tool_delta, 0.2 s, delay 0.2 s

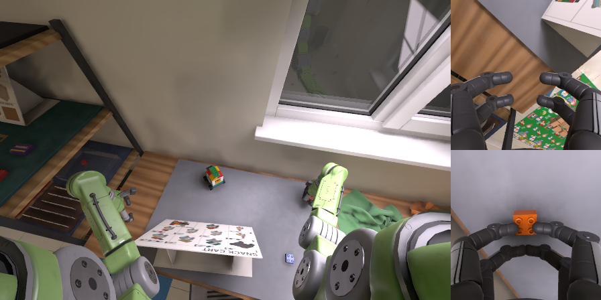R 427 852 352, -4 100 3, -50 0 -87, 16, tips 18 -16 131, 18 16 131, -18 5 130, -18 -7 130. L -408 708 227, 0 100 0, 46 0 -89, 34, tips 19 25 130, 18 -25 131, -18 -25 130, -18 24 130. Base. Camera 889, 0 79 61, 100 0 0

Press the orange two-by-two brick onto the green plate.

R499500483500500500485t501505498i500492496m500494497r500505498 L500500500500500500500t500500500i500499500m500500500r500500500 B500500500
